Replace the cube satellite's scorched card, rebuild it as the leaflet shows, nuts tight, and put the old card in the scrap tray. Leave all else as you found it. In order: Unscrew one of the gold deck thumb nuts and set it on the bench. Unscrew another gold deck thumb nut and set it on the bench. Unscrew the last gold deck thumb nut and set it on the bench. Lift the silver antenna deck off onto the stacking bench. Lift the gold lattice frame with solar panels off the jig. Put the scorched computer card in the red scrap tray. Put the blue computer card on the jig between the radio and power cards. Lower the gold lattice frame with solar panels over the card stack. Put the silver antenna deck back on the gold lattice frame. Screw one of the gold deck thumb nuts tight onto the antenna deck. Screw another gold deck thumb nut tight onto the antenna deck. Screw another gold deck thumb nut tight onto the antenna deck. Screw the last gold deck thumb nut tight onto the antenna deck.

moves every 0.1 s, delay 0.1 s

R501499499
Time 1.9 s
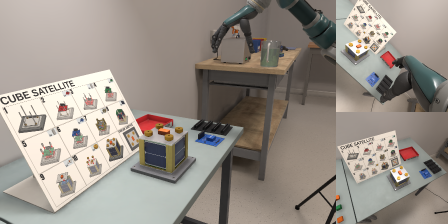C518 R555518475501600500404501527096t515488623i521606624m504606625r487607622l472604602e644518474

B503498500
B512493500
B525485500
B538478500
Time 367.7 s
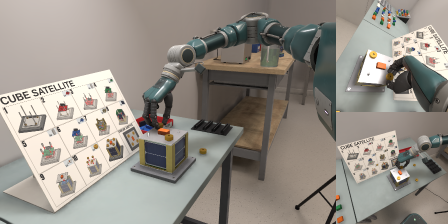C518 R495571447500600501429501429021t514529624i525565626m505565625r490543556l478541551e580502504

R501501498500487500500t500504500i499499499m501496500
R501501499500508500500t500504499i499496499m500499499l500500501
R502501499500525500500t501510497i498494498m500498498r500500498l500501498
R502500499500533500500t502513496i498491498m500496498r500500497l501500497
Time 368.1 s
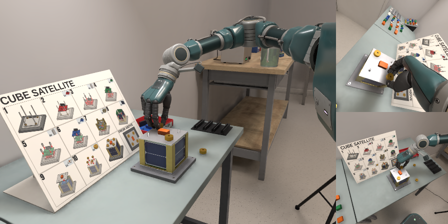C518 R495572447500600500434500425018t514530625i524563626m506563625r490540566l479539559e578505504

R502500498500534500500t502511497i499493498r500500497l501500497
R501500498500535500500t503512497i499491498m499494498r500500497
R501500498501536500500t503512496i498491497r500500497l501500497
R501500498501538500500r500500497
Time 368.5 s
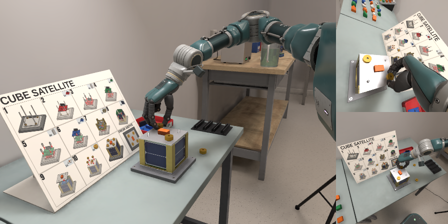C518 R495572447500600500407500464016t513532624i525563626m506563625r490540561l479539556e581500504

R501500498500540500500t504512496i498491497r500500497l500500498
R501500498500546500500
R501500498501551500500r500501498l500501498
R500499497501554499500e455494477
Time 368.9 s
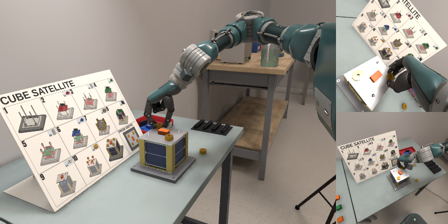C518 R495572447500600500403500522016t514532624i524563626m506562625r490540558l479539553e575500502

R500499497501554499500
R500499497501554500500m500496498r499501499l500501499
R501499497501553500500e459502471
R501499497501547499500
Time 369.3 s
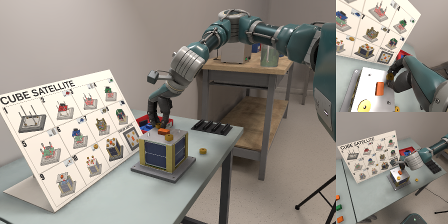C518 R495572447499600500444500583016t514531624i524563626m506562625r490541557l479540552e557500493

R501499497501533499500t502509498i499494499m500497499
R501498498500503499500t500502500i500499500m500499500
R501498499500476499500t500499500i500501500m500501500e515495512
R501498499500458499500t500498500
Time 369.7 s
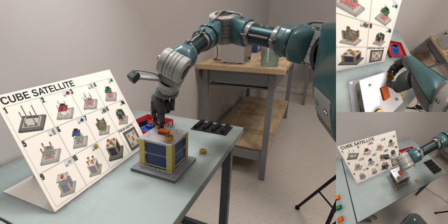C518 R495572446500600500469500595018t514531624i524564626m506563625r490542557l479541551e548501486

R501498499500451500500t500498500i500501500m500502500e536496526
R501498499500448500500t500498500i500501500m500502500
R501498499500448500500
R501499500500449500500i500502500r500500501l500500501e545505525
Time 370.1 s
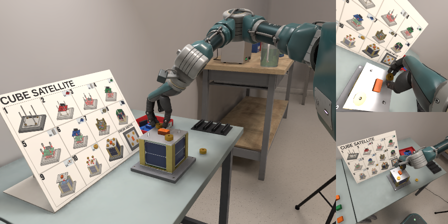C518 R495571447501600501416500555022t514528624i524566626m506566625r490542557l479541551e562499496

R501499500500450501500t501499500i500501499r500498503
R501499500499454501500r501497503l501497503
R501500500499458501500r500499505l501498505e524498508
R500500500499462500500m501500500r500501504
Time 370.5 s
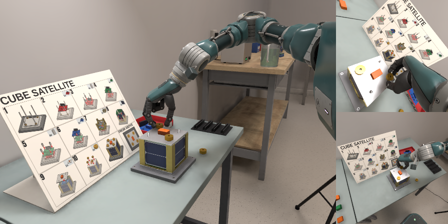C518 R495571447501600501400501490024t514527624i524567625m506566625r490539560l479539554e577501503

R499499499500465500500
R499499499500466501500
R500500500500465501500r500500502l500500501e501522504
R501501500500464500500r500500503l500500503
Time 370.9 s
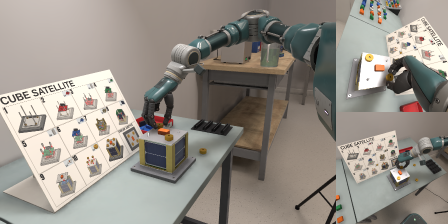C518 R495571447500600501417501444024t514527624i524567625m506566625r490540563l479539557e580500504

R501502500500469500500t501504500i499496500m500496500l500500502
R500501498499479500500
R501501498500489500500t500504500i500496500m500495500
Ri500499500m500499500
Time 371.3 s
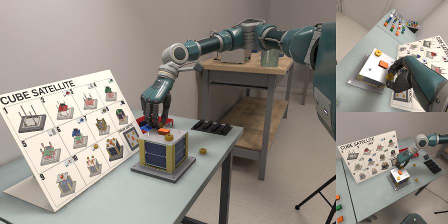C518 R495572447500600500443500418019t515529624i524564625m506563625r490540566l479539559e578507505

Rt501508498i499497499m500498499r500500498l500501499
R501500499500500500500t502513496i499495498m500495497r500500497l501500497
Rt502513496i499494498r500500497l501500497
R501500498t501513496i499493498m499493497r500500497l501501497
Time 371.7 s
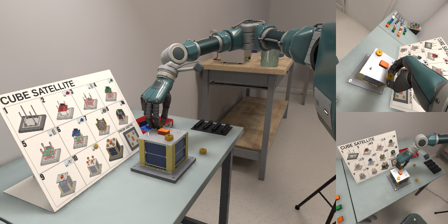C518 R495572447500600500445500417017t515531624i524564625m507563625r490540564l479539557e577508504

R501500498500503500500m499493498r500500497l501500497
R501500498500515500500t502513496r500500497l500500498
R501500499500527500500r500500497l500500498
R501499499500534500500e509485501
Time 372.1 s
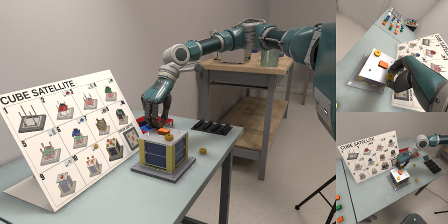C518 R495572447500600500434500425017t514531624i523563625m506562625r490540560l479539554e578507505

R502500498500535500500r500501497l500501498e507490501
R502500498500536500500e503504501
R502500498500538500500
R501500498500540500500r499501499l500501499
